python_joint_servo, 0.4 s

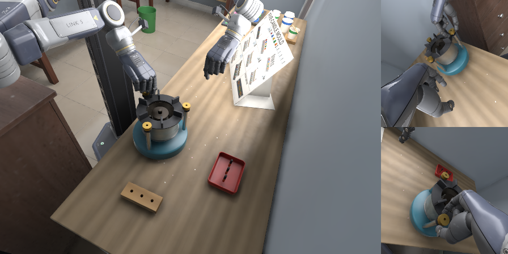R joints 21 86 -97 130 45 -88 93, 342 -12 169, 0 -1 -100, 95 31 0, 16, tips 15 25 124, 15 68 125, 6 45 63, -10 43 56, -22 42 51. L joints 80 90 -92 108 118 -64 -53, 385 235 191, 0 0 -100, -26 97 0, 21, tips 15 -22 125, 15 -72 125, 7 -43 74, -10 -40 66, -21 -39 60. Torso joints 588. Base. Camera 847 -221 649, -48 41 -77, 55 83 10
right.servo_j([0.373, 1.507, -1.701, 2.267, 0.792, -1.542, 1.619])
right.gripper.move(0.016)
right.move_thumb(0.015, 0.025, 0.124)
right.move_index(0.015, 0.068, 0.125)
right.move_middle(0.006, 0.045, 0.063)
right.move_ring(-0.010, 0.043, 0.056)
right.move_little(-0.022, 0.042, 0.051)
left.servo_j([1.390, 1.570, -1.605, 1.893, 2.062, -1.111, -0.931])
left.gripper.move(0.021)
left.move_thumb(0.015, -0.022, 0.125)
left.move_index(0.015, -0.072, 0.125)
left.move_middle(0.007, -0.043, 0.074)
left.move_ring(-0.010, -0.040, 0.066)
left.move_little(-0.021, -0.039, 0.060)
torso.move(0.588)
base.move(0.000, 0.000, 0.000)

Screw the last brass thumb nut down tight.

right.servo_j([0.675, 1.611, -1.745, 2.209, 1.095, -0.881, 0.705])
right.gripper.move(0.019)
right.move_thumb(0.015, 0.024, 0.124)
right.move_index(0.015, 0.070, 0.125)
right.move_middle(0.006, 0.043, 0.071)
right.move_ring(-0.010, 0.041, 0.062)
right.move_little(-0.021, 0.040, 0.055)
left.servo_j([1.389, 1.567, -1.608, 1.891, 2.059, -1.111, -0.933])
left.move_thumb(0.016, -0.021, 0.125)
left.move_middle(0.006, -0.044, 0.074)
torso.move(0.589)
